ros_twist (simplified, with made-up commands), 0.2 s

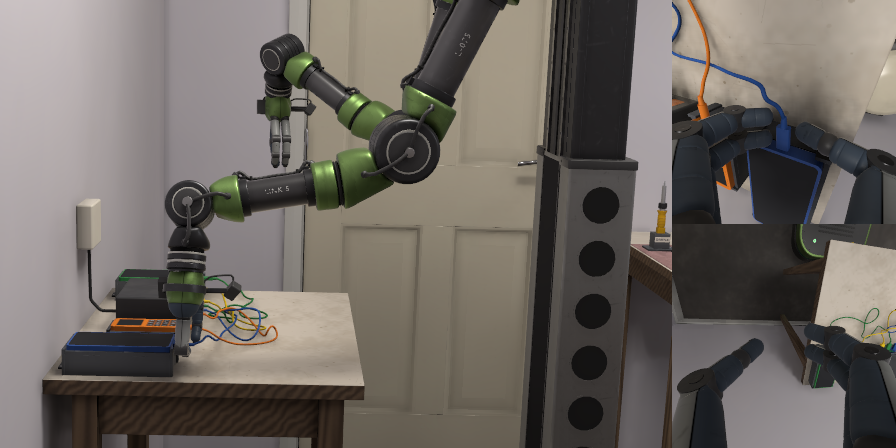R 443 -452 1082, -3 17 -99, -17 97 17, 40, tips 0 -29 145, 12 28 147, -12 28 147. L 567 232 853, 2 -37 -93, 3 93 -37, 20, tips 0 19 129, 12 -18 131, -12 -17 131. Base. Camera 393 1846 1347, -4 -98 -17, -100 3 3

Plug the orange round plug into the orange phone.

right_twist: {linear: {x: 0.000, y: 0.000, z: 0.000}, angular: {x: 0.00, y: 0.00, z: 0.00}}
right_gripper: {position: 0.040}
right_thumb: {thumb_x: 0.000, thumb_y: 0.000, thumb_z: 0.000}
right_index: {index_x: 0.000, index_y: 0.000, index_z: 0.000}
right_middle: {middle_x: 0.000, middle_y: 0.000, middle_z: 0.000}
left_twist: {linear: {x: -0.001, y: -0.004, z: -0.001}, angular: {x: 0.00, y: 0.00, z: 0.00}}
left_gripper: {position: 0.018}
left_thumb: {thumb_x: 0.000, thumb_y: -0.011, thumb_z: 0.000}
left_index: {index_x: 0.000, index_y: 0.011, index_z: 0.000}
left_middle: {middle_x: 0.000, middle_y: 0.011, middle_z: 0.000}
cmd_vel: {linear: {x: 0.000, y: 0.000}, angular: {z: 0.00}}
